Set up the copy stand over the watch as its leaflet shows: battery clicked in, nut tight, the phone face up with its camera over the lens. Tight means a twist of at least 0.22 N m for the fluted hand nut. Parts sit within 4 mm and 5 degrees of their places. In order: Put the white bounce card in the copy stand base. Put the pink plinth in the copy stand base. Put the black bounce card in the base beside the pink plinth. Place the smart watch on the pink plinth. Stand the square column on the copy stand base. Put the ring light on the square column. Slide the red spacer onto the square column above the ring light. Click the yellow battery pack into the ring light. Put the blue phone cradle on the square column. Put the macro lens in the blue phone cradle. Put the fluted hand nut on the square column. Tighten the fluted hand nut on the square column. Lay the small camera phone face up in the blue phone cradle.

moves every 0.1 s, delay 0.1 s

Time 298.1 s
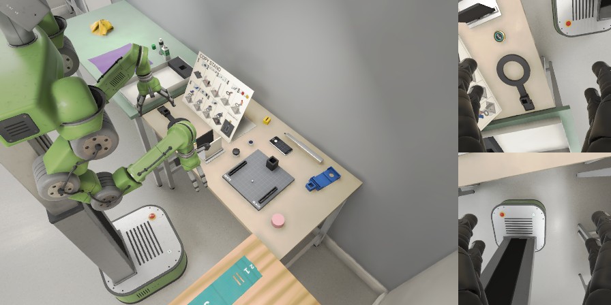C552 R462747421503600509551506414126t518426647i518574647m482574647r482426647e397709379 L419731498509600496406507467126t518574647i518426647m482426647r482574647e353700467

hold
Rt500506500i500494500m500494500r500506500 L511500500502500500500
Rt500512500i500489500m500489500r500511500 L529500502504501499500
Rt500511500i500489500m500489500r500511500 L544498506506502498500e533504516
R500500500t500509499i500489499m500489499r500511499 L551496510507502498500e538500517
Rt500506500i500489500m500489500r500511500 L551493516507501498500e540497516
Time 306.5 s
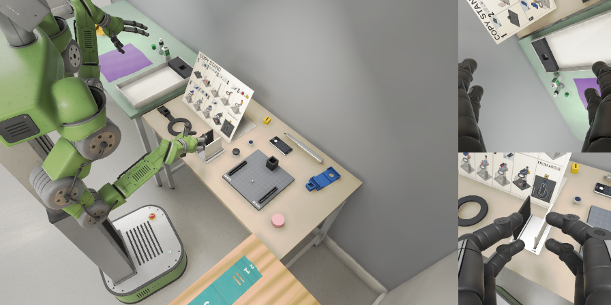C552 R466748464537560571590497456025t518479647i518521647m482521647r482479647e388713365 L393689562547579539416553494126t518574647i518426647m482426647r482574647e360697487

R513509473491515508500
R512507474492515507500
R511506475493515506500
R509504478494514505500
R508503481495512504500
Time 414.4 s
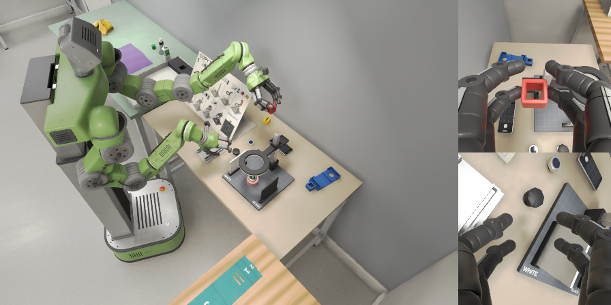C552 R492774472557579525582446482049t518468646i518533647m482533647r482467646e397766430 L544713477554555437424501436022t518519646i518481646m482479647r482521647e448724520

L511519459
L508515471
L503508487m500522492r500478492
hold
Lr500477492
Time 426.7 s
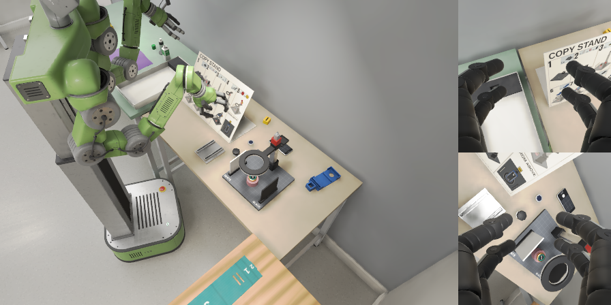C552 R487724486542587526590455503049t518468646i518533647m482533647r482467646e410718438 L435702605563574523535500406071t518543647i518457646m482456647r482543646e379715545

L452501531502487498500
L451501530502487498500
L450501529502487498500
L451501526502488498500
L456501523502489498500
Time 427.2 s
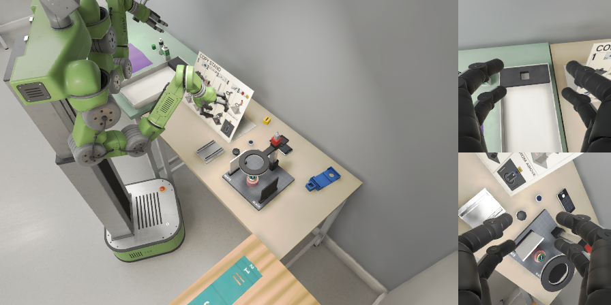C552 R487724486542587526590455503049t518468646i518533647m482533647r482467646e410718438 L411702622559571538554500416071t518543647i518457646m482456647r482543646e373717548

L463501519502490498500
L478500511
L491499503
hold
hold
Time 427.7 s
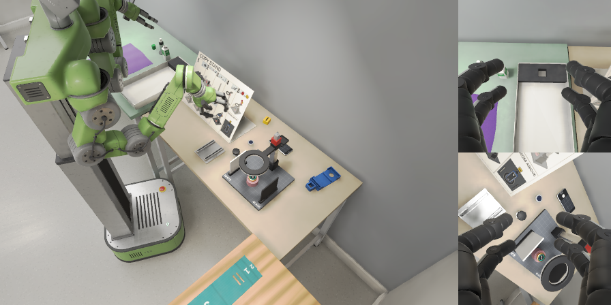C552 R487724486543587526589455503049t518468646i518533647m482533647r482467646e410718438 L398703629557569546563500422071t518543647i518457646m482456647r482543646e368718550

hold
hold
L500499498
L500499497
hold
hold
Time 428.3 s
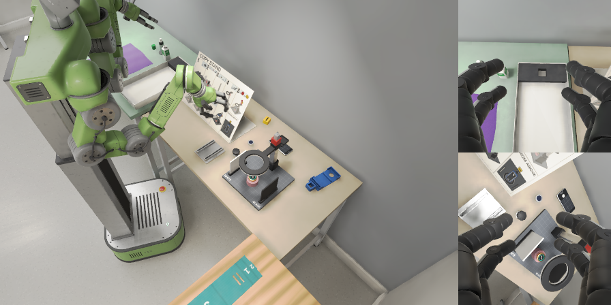C552 R487724486543587526589455503049t518468646i518533647m482533647r482467646e410718438 L399703629556569546563500422071t518543647i518457646m482456647r482543646e368718550

hold
B503499500
B509497500
B518493500
B527490500
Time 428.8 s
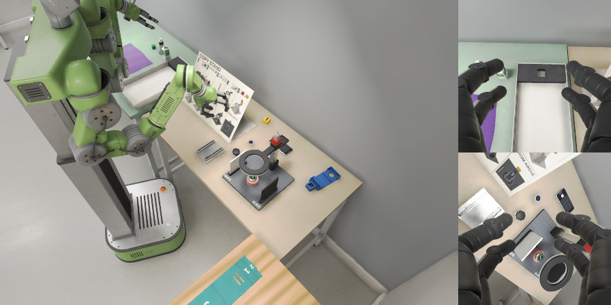C552 R488723486543587525589455503049t518468646i518533647m482533647r482467646e411718438 L400703628557569546563500422071t518543647i518457646m482456647r482543646e370718550

B536487500
B544484500
B551481500
B555479500
B559478500
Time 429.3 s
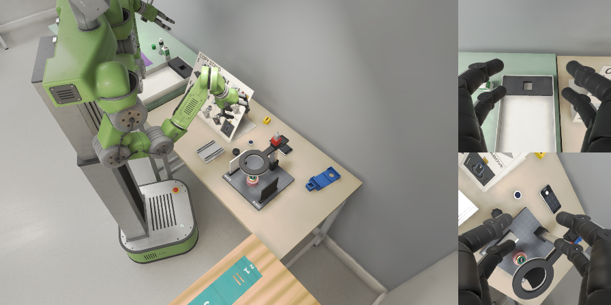C552 R512724484543587526589455502049t518468646i518533647m482533647r482467646e432718436 L423703626556569546563500422071t518543647i518457646m482456647r482543646e390718547

B561477500
B562477501
B561478501
B558479500
B554480500
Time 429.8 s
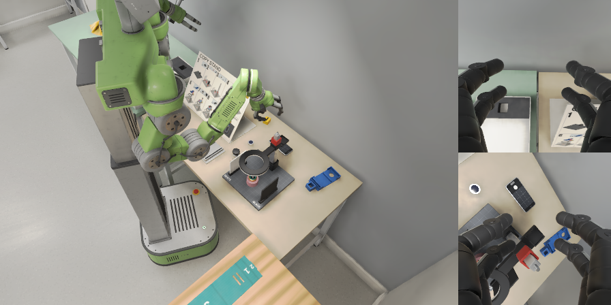C552 R546724480542587526590456503049t518468646i518533647m482533647r482467646e465718432 L457703622556569546563500422071t518543647i518457646m482456647r482543646e423718544

B548482500
B541485500
B533488500
B524491500
B514494500
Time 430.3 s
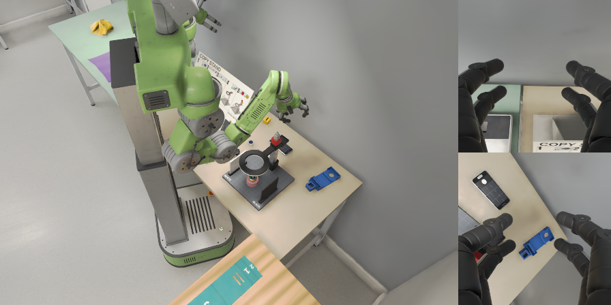C552 R569724477542587526590456503049t518468646i518533647m482533647r482467646e490718430 L480703619556569546563500422071t518543647i518457646m482456647r482543646e448718541

hold
hold
hold
hold
hold
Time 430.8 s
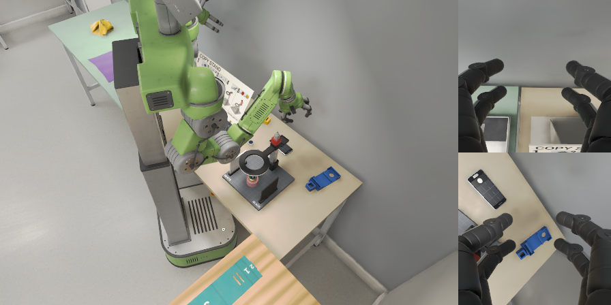C552 R570723477543587526589455503049t518468646i518533647m482533647r482467646e494718429 L481703619556569546563500422071t518543647i518457646m482456647r482543646e452718540

hold
hold
hold
hold
R493511512498495503500
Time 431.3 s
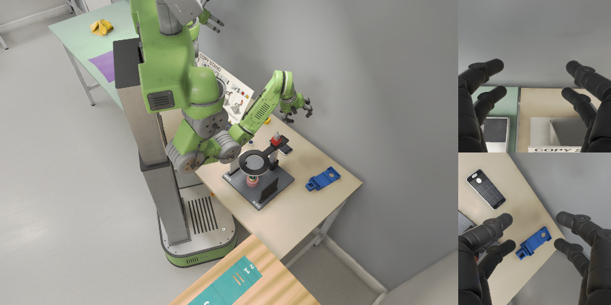C552 R571724477542587526590456503049t518468646i518533647m482533647r482467646e494718429 L483703619556569546563500422071t518543647i518457646m482456647r482543646e452718540

R489523526495489506500
R487532535494486508500
R486534539495485509500
R485535540496484509500
R485535539496483509500
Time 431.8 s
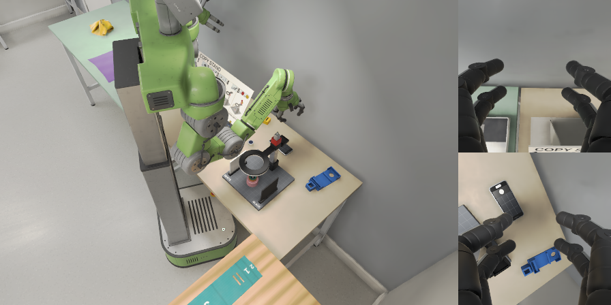C552 R565738493526593525592468524049t518468646i518533647m482533647r482467646e497718434 L482703619556569546563500422071t518543647i518457646m482456647r482543646e452718540

R484536539496483509500
R484535540497483509500
R484535539498483509500
R485536539499483509500
R485536539500483509500
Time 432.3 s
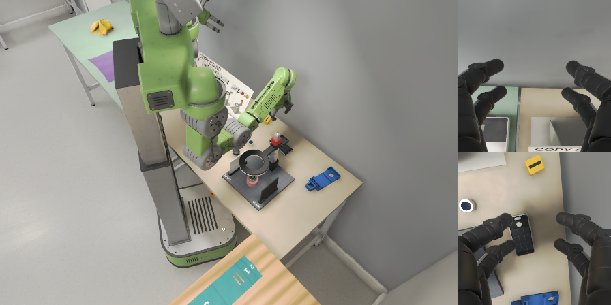C552 R557757514503597523584485553049t518468646i518533647m482533647r482467646e504718445 L482703619556569546563500422071t518543647i518457646m482456647r482543646e452718540

R485536539501482510500
R485536539502483510500
R485536538502484509500
R487533534502485508500
R489528528503488507500
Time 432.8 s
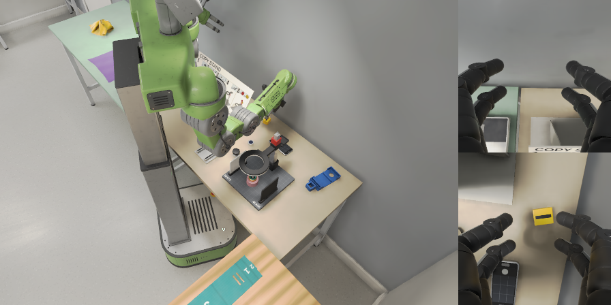C552 R550776534479596520565499576049t518468646i518533647m482533647r482467646e513716460 L482703619556569546563500422071t518543647i518457646m482456647r482543646e452718540

R494516516503493504500
hold
hold
hold
hold
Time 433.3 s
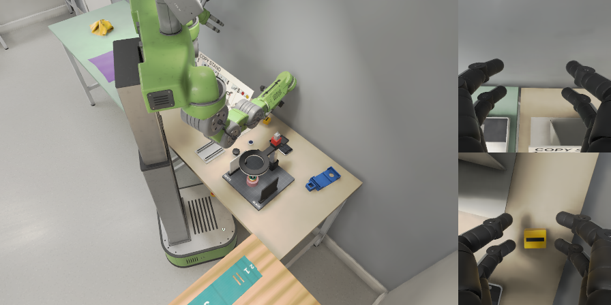C552 R547782540472594520558500581049t518468646i518533647m482533647r482467646e517714468 L482703619556569546563500422071t518543647i518457646m482456647r482543646e452718540

hold
R500511499e502495502
R500522498
R500525498
R500522498
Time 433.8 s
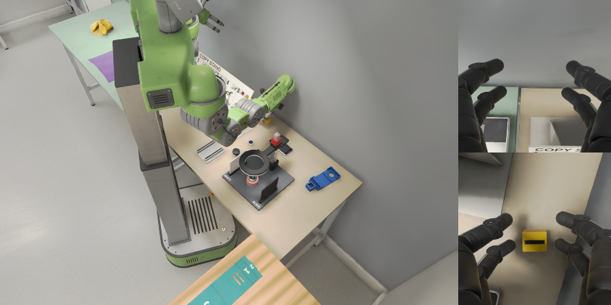C552 R548787540472594520558500581049t518468646i518533647m482533647r482467646e518713468 L482703619556569546563500422071t518543647i518457646m482456647r482543646e452718540

R500512499
hold
hold
R499500498t500502500i500497500m500497500r500502501
Rt500508500i500492500m500491500r500508501
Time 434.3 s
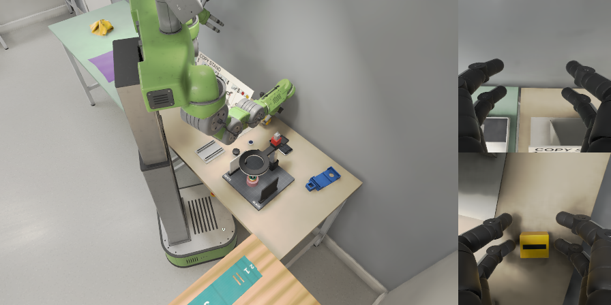C552 R548792540472594520559500581049t518468646i518532647m482532647r482467646e518714469 L482703619556569546563500422071t518543647i518457646m482456647r482543646e452718540

Rt500512500i500488500m500488500r500511500
Rt500502500i500498500m500498500r500502500
Rt500509498i500485496m500485496r500515496
Rt500519492i500472488m500470487r500530488
Rt500530486i500459477m500457476r500543477
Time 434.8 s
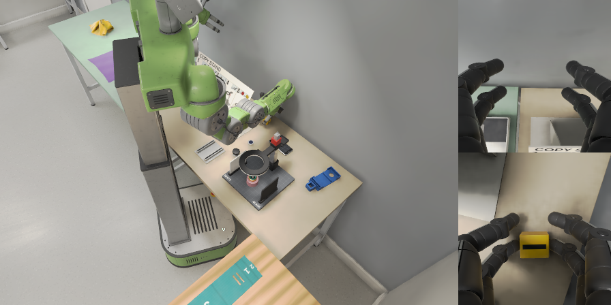C552 R548792540472594520559500581025t518479646i518519645m482523646r482476646e518714469 L482703619556569546563500422071t518543647i518457646m482456647r482543646e452718540

Ri500468481m500458476r500543476
Rt500488506i500517509m500498501r500504501
Rt500487506i500519509m500498501r500504501
Ri500519508m500497501r500505501
R499499499i500510503m500495500r500507500
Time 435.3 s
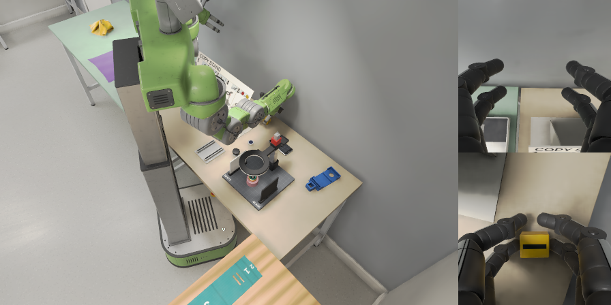C552 R548792540472594520559500581017t518482646i518515645m482524647r482476648e518714469 L482703619556569546563500422071t518543647i518457646m482456647r482543646e452718540

Rm500494499r500508499
R499498499500501500500m500493498r500508498
R500487497499506499500t500501500i500499500m500492498r500509497
R501474495498512499500m500491498
R502467490497516498500m500490497r500510497
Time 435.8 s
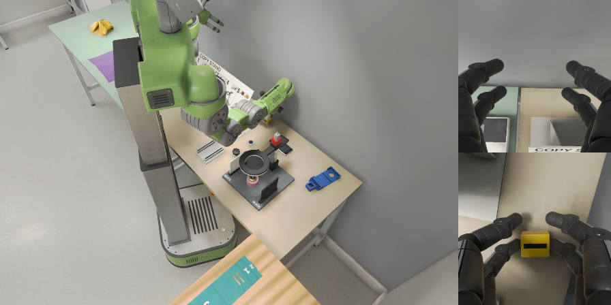C552 R548789540474594521563500578025t518480646i518520647m482524648r482477648e517714468 L483703619556569546563500422071t518543647i518457646m482456647r482543646e452718540

R503468485496518498500m500489497r500510497
R505470481497519498500r500511496
R506471479497520499500m500488496
R506473477497520499500m500487496r500512496
R506474476497520499500i500501500m500486496
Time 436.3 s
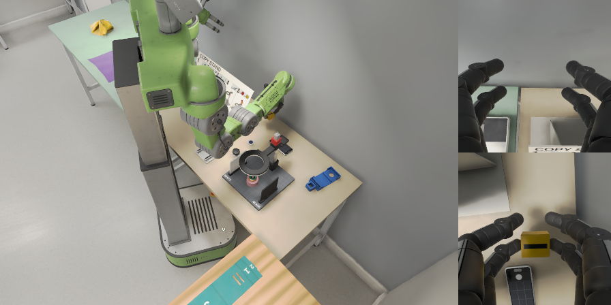C552 R551773532485596523585501553023t518480646i518519647m482524648r482477647e511714459 L482703619556569546563500422071t518543647i518457646m482456647r482543646e452718540

R506475475498520498500r500513496
R505475475499520498500m500485495r500514496
R505476474499520499500
R505477473499519499500m500484495r500515495
R504478472499519499500r500516495
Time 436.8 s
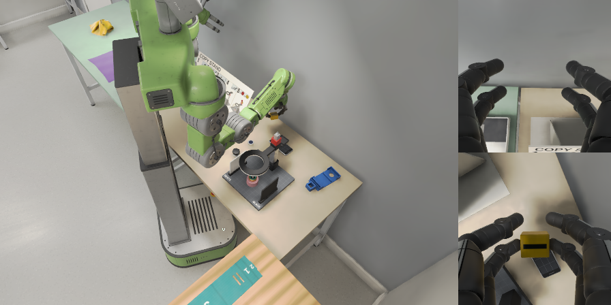C552 R554761519496597524598499520024t518480646i518520647m482523647r482477647e505713448 L482703619556569546563500422071t518543647i518457646m482456647r482543646e452718540

R503478471500520499500m500483494
R503479471501520499500r500517494e489503483 Le500499500
R503480470501520499500m500482494r500518494
R503481469501520499500m500481494
R502482469501520499500m500481493r500519494
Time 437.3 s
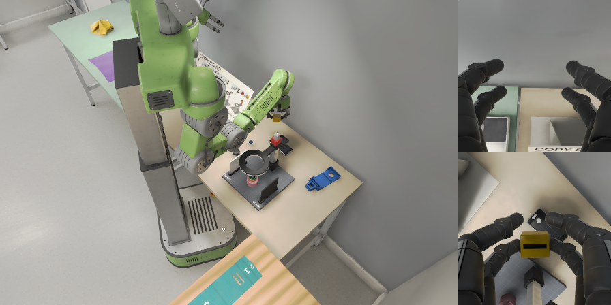C552 R556750505507597525599497485024t518480646i518520647m482523647r482477647e498713439 L482703619556569546563500422071t518543647i518457646m482456647r482543646e452718540

R502485468502520499500m500480493
R503487467502520499500r500520493
R504490466503520499500m500479493
R505493466503519499500r500521493
R505497465503519499500m500478492r500522492
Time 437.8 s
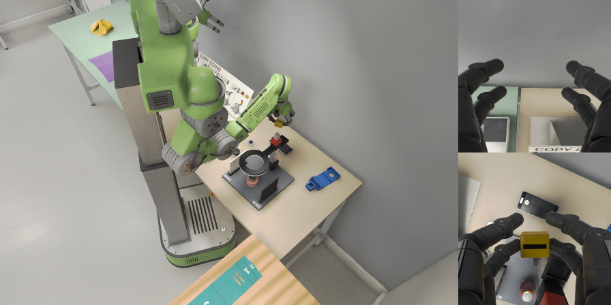C552 R557743488518595526587497451024t518480646i518520647m482523647r482477647e491713429 L482703619556569546563500422071t518543647i518457646m482456647r482543646e452718540

R506500465504520499500
R506504466505519499500m500477492r500523492
R505506469504517499500
R502505480502511499500m500476491r500524491
R500502492
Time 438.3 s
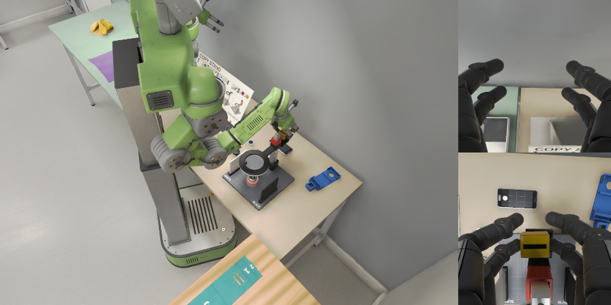C552 R560745472528593525567500426024t518480646i518520647m482523647r482477647e481716421 L482703619556569546563500422071t518543647i518457646m482456647r482543646e452718540

Rr500525491
Rm500475491e509524505
Rm500474490r500526490
hold
R500502499r500527490
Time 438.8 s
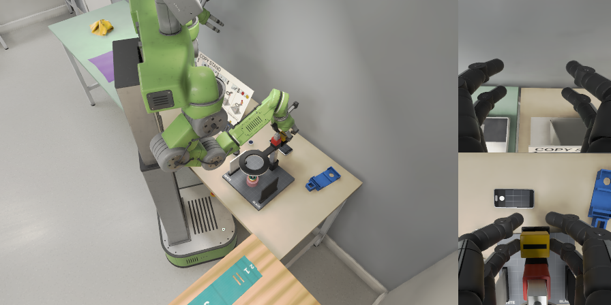C552 R560745471529593525566500425024t518480646i518520647m482523647r482477647e480716420 L482703619556569546563500422071t518543647i518457646m482456647r482543646e452718540

R500506499500500501500m500473489
R500508499r500528489
R500508499m500472489
R500506499r500529488
Rm500471488
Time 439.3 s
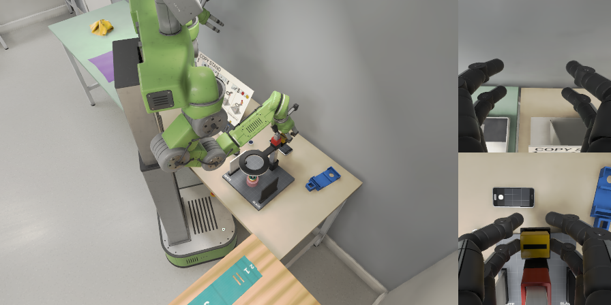C552 R561748471528593524566500425024t518480646i518520647m482523647r482477647e480717420 L482703619556569546563500422071t518543647i518457646m482456647r482543646e452718540

hold
Rm500470488r500530488
Rm500470487
R500501499m500469487r500531487
R500504499
R499506499
R499506499m500468486r500532486
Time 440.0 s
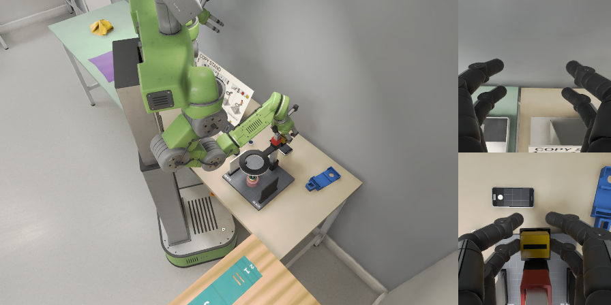C552 R561749471528593524566500425024t518480646i518520647m482523647r482477647e480717420 L482703619556569546563500422071t518543647i518457646m482456647r482543646e452718540

hold
Rm500467486r500533486
R499502498
R499500498m500466485r500533485
R499498499r500534485
R499495499m500465485
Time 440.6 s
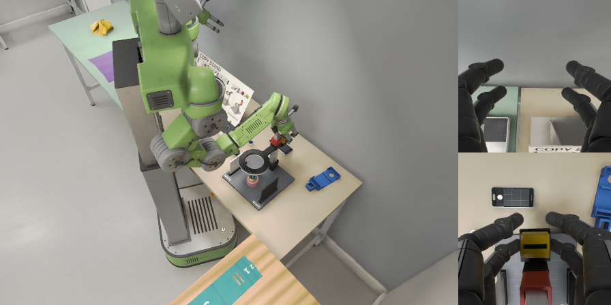C552 R561749471528593524566500425024t518480646i518520647m482523647r482477647e480717420 L482703619556569546563500422071t518543647i518457646m482456647r482543646e452718540

R499494499m500465484
Rr500535484
Rm500464483
hold
Rr500536483
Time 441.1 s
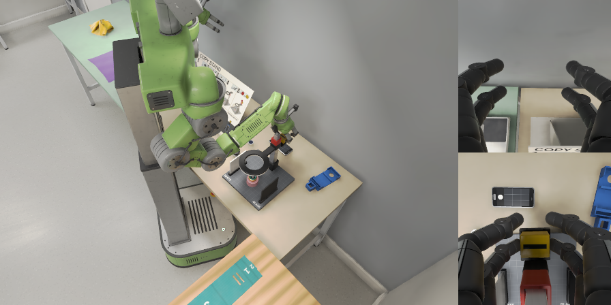C552 R561748471528593525566500425024t518480646i518520647m482523647r482477647e480717420 L482703619556569546563500422071t518543647i518457646m482456647r482543646e452718540

Rm500463482
Rr500537482
R500501499
hold
hold
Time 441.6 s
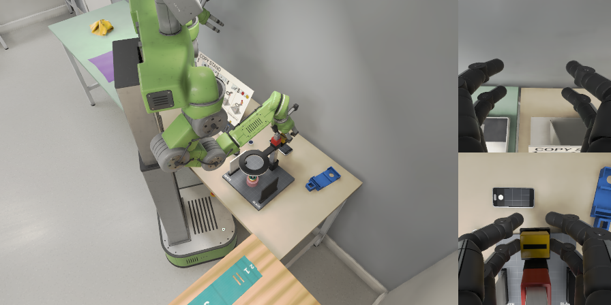C552 R561748471528593524566500425024t518480646i518520647m482523647r482477647e480717420 L482703619556569546563500422071t518543647i518457646m482456647r482543646e452718540

hold
R499498499m500462481
R499497499r500538481
Re502502501
R500499499
R500499499
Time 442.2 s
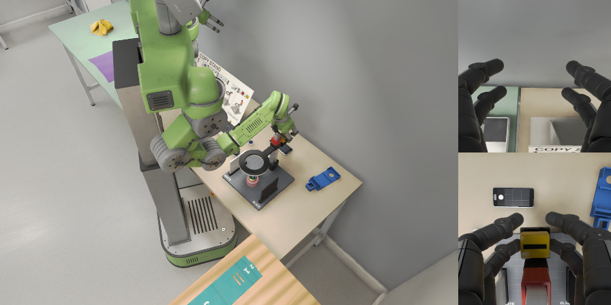C552 R560747471528593524566500425024t518480646i518520647m482523647r482477647e480717420 L482703619556569546563500422071t518543647i518457646m482456647r482543646e452718540

hold
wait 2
R499496498501499501500
R499493498
R500494498
hold
